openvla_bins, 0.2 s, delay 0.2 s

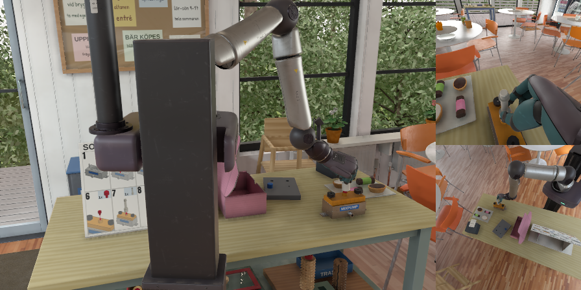R 415 107 1246, 27 65 71, 91 7 -41, 1, tips 14 36 124, 17 58 126, 7 45 63, -10 43 56, -22 42 51. Base. Camera 589, -2 -96 -28

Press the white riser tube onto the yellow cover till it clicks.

128 132 129 128 128 128 1 128 128 128 128 128 128 128 128 128 128 128 128 128 128 128 128 128 128
